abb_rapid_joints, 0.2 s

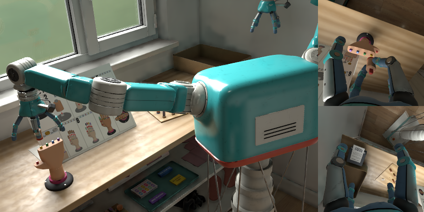R joints 130 78 -93 92 -57 105 131, 437 -324 328, 0 0 -100, 0 100 0, 126, tips 0 -73 123, 72 0 123, 0 72 123, -72 0 123. L joints 82 138 -84 78 -70 98 135, 131 747 219, -3 0 -100, -100 8 3, 14, tips 0 13 122, 76 0 121, 0 -14 122, -75 0 122. Torso joints 299. Base. Camera -936 692 797, 84 -28 -46, -35 -93 -7
T_ROB_R: MoveAbsJ [129.6,78.1,-93.2,91.8,-57.2,104.9,131.4], vmax, fine, tool0;
T_ROB_R: g_MoveTo 126.1;
T_ROB_R: Set_thumb [0.0,-72.6,123.2];
T_ROB_R: Set_index [72.4,0.0,123.3];
T_ROB_R: Set_middle [0.0,72.4,123.3];
T_ROB_R: Set_ring [-72.4,0.0,123.3];
T_ROB_L: MoveAbsJ [82.0,138.3,-84.1,78.3,-70.4,98.4,134.5], vmax, fine, tool0;
T_ROB_L: g_MoveTo 14.2;
T_ROB_L: Set_thumb [0.0,13.5,121.7];
T_ROB_L: Set_index [75.5,0.0,121.4];
T_ROB_L: Set_middle [0.0,-14.2,122.2];
T_ROB_L: Set_ring [-74.7,0.0,121.6];
Set_torso [298.7];
Set_base [0.0,0.0,0.0];

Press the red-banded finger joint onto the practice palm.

T_ROB_R: MoveAbsJ [129.6,78.1,-93.3,91.8,-57.2,104.8,131.4], vmax, fine, tool0;
T_ROB_L: MoveAbsJ [81.3,136.4,-88.3,72.9,-70.1,95.0,136.0], vmax, fine, tool0;
T_ROB_L: g_MoveTo 0.0;
T_ROB_L: Set_thumb [0.0,-2.7,112.2];
T_ROB_L: Set_index [75.2,0.0,121.6];
T_ROB_L: Set_middle [0.0,8.2,108.9];
T_ROB_L: Set_ring [-74.8,0.0,121.5];
